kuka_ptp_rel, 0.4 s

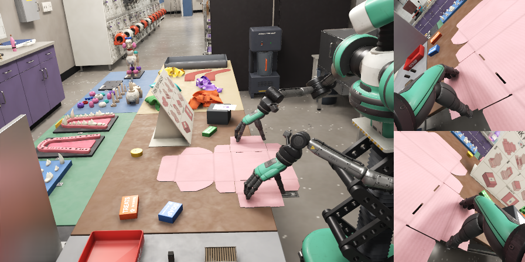R joints 21 50 -30 121 26 -73 45, 476 -214 818, 0 1 -100, 100 0 0, 96, tips 15 -12 123, 21 106 124, 4 104 126, -13 107 122, -28 104 102. L joints 15 36 -19 119 21 -79 30, 482 210 819, -2 -1 -100, -100 2 2, 96, tips 15 12 123, 21 -106 124, 4 -106 126, -13 -107 122, -28 -104 102. Torso joints 243. Base. Camera 663 1177 1476, 4 -92 -40, -100 -2 -5

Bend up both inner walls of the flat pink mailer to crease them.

R: PTP_REL {A1 -8.48, A2 10.93, A3 4.05, A4 10.75, A5 -8.18, A6 9.26, A7 10.94}
R: GRIP(70.5)
R: SET_thumb({thumb_x 0.2, thumb_y 18.2, thumb_z 1.0})
R: SET_index({index_x -0.1, index_y -18.3, index_z 1.2})
R: SET_middle({middle_x 0.2, middle_y -11.5, middle_z -2.7})
R: SET_ring({ring_x 0.1, ring_y -17.8, ring_z 0.1})
R: SET_little({little_x 0.0, little_y -9.0, little_z 4.0})
L: PTP_REL {A1 -10.45, A2 4.41, A3 6.86, A4 11.09, A5 -5.22, A6 8.60, A7 3.19}
L: GRIP(70.6)
L: SET_thumb({thumb_x 0.2, thumb_y -18.2, thumb_z 1.0})
L: SET_index({index_x -0.1, index_y 18.3, index_z 1.2})
L: SET_middle({middle_x 0.1, middle_y 11.5, middle_z -1.3})
L: SET_ring({ring_x 0.1, ring_y 17.1, ring_z 0.1})
L: SET_little({little_x 0.0, little_y 9.0, little_z 4.0})
SET_base({forward -0.3, left 0.0, turn_left 0.00})
